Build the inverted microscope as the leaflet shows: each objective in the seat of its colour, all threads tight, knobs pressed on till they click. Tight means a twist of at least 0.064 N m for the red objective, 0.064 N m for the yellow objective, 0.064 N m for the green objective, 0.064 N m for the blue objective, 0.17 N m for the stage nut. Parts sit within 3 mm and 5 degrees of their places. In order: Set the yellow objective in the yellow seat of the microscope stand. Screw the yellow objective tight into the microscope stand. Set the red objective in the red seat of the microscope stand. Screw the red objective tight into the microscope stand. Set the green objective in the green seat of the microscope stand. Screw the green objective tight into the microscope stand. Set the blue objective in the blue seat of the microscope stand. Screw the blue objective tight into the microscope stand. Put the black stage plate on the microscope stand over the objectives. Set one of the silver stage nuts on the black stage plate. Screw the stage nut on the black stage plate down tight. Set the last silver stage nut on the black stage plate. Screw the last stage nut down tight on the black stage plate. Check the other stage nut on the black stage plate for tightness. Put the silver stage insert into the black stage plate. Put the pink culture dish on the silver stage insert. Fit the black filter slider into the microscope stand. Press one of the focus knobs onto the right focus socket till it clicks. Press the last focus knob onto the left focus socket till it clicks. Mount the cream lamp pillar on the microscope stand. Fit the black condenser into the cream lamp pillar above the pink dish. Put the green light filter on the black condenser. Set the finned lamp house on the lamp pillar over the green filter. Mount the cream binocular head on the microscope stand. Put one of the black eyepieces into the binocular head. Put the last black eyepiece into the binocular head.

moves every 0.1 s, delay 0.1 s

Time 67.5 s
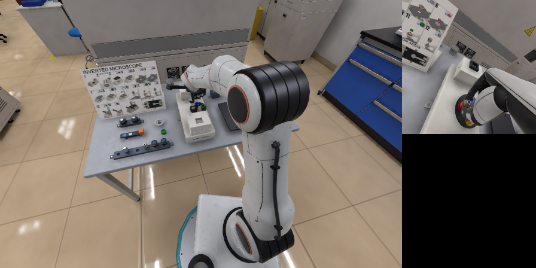C553 R488651423501600500501500600008t520546677i522586679m510564599r486559588l469558579e526541304

Rt501496499i500504499
Rt498497499i503503499
Rt492500500i509500500
Rt486505500i513496500
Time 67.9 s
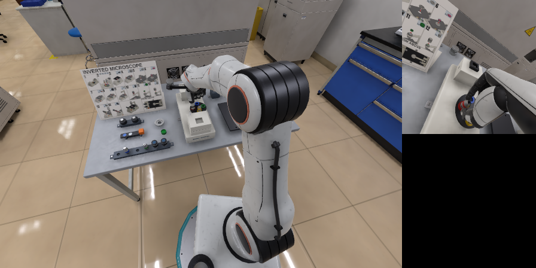C553 R488651423501600500501500600013t517542676i526589678m510564599r486559589l469558580e526541304

Rt485508500i513492500
Rt491508500i507492500
Rt499507500i501493500
Rt503507500i497494499
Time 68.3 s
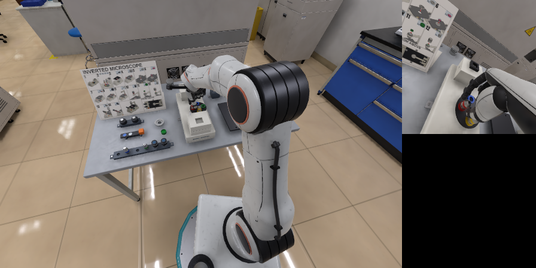C553 R488651423501600500501500600000t504551677i538580678m510564599r486559589l469558580e526541304

Rt505506500i496494499
Rt505504500i497497499
Rt505502500i497497499
Rt506501499i496498498
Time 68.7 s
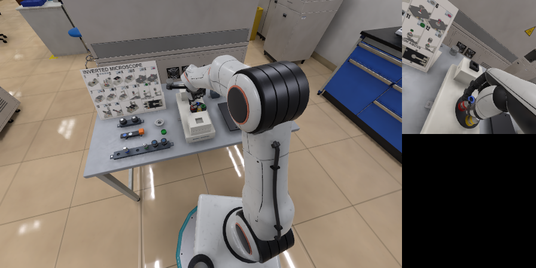C553 R488651423501600500501500600000t506553677i536579679m510564599r486559589l469558580e526541304

Rt508501499i495499498
Rt509501499i494499499
Rt509502499i493498499
Rt509503499i493497499
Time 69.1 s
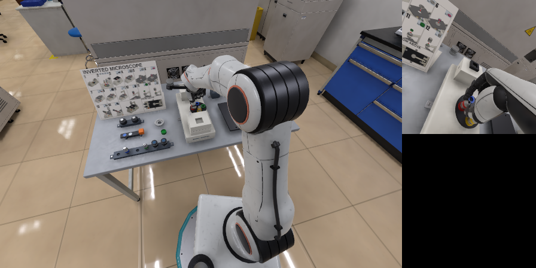C553 R488651423501600500501500600005t513548677i529584679m510564599r486559589l469558580e526541304

Rt509504498i494496498
hold
Rt503499499i498501499
Rt502496500i500504500
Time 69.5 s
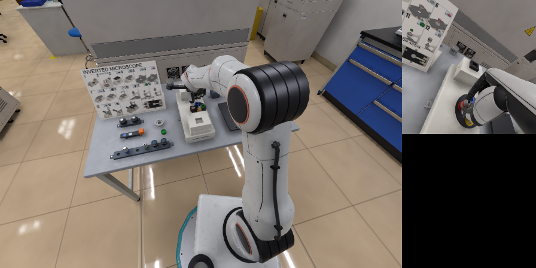C553 R488652423501600500501500600008t520545677i522586678m510564599r486559589l469558580e526541304

Rt500496500i501504500
Rt494499500i506502500
Rt488503500i512497500
Rt485507500i514493500
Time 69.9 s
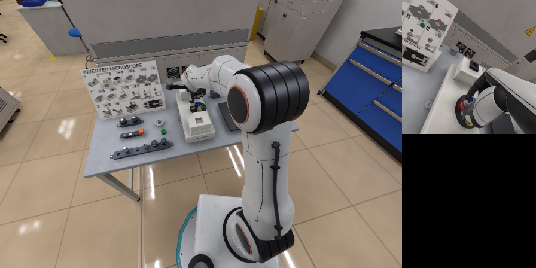C553 R488651423501600500501500600012t514543677i529589678m510564599r486559589l469558580e526541304

Rt489509500i510492500
Rt496508500i504493500
Rt502507500i498493499
Rt505506500i496494499
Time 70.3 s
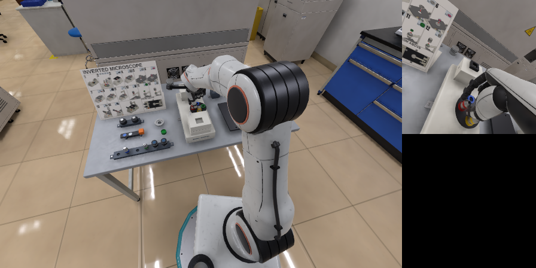C553 R488651423501600500501500600000t505553677i538579678m510564599r486559589l469558580e526541304

Rt505504500i496496499
Rt505503500i497497499
Rt506502499i497498498
Rt507501499i495498498
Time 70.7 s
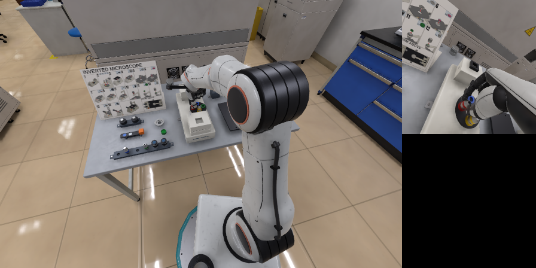C553 R488651423501600500501500600000t507552677i535580679m510564599r486559589l469558580e526541304

Rt508501499i494499499
Rt509501499i493498499
Rt510502499i494497499
Rt509503498i494496498
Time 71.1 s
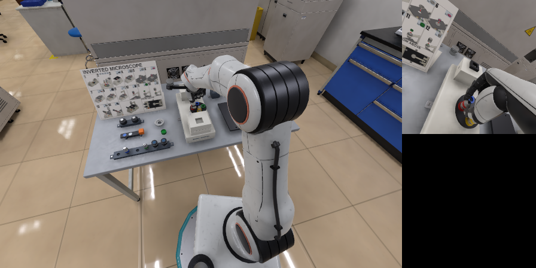C553 R488651423501600500501500600006t514547677i527585679m510564599r486559589l469558580e526541304

Rt508505498i496496498
Rt504500500i497500500
Rt502497500i499503500
Rt501496500i500504500
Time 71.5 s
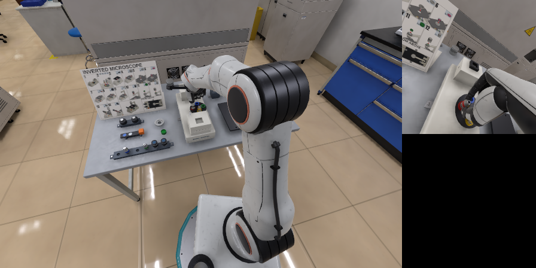C553 R488651423501600500501500600009t520545677i522587679m510564599r486559589l469558580e526541304

Rt497498500i504502499
Rt490501500i509499500
Rt486506500i514495500
Rt486508500i513492500
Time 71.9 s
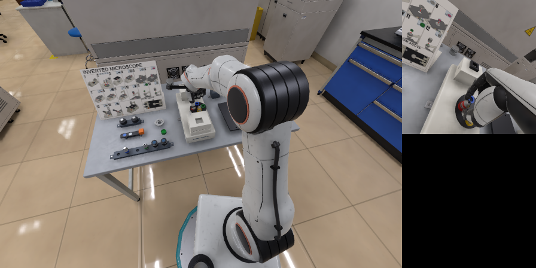C553 R488651423501600500501500600009t511544677i532587678m510564599r486559589l469558580e526541304

Rt493508500i507493500
Rt500507499i500493499
Rt504507499i496494499
Rt505506500i496494499
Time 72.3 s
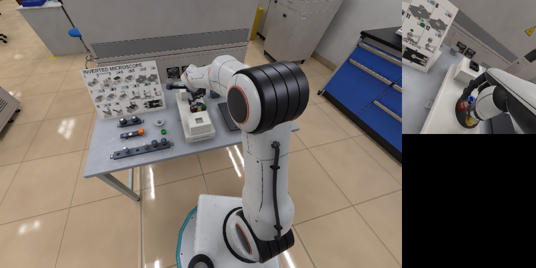C553 R488651423501600500501500600000t505553676i538579678m510564599r486559589l469558580e526541304

Rt505503500i497497499
Rt505502500i496498499
Rt506500499i495499498
Rt508500499i495499498
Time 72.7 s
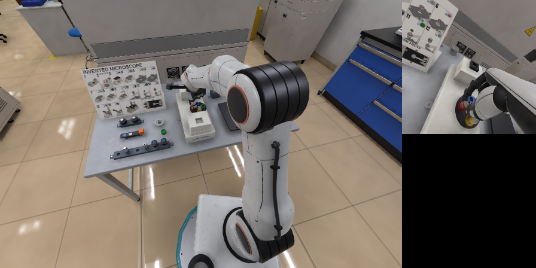C553 R488651423501600500501500600000t508551677i534581679m510564599r486559589l469558580e526541304

Rt509501499i494498498
Rt510502499i494497499
Rt509503499i493497499
Rt509504499i495496499
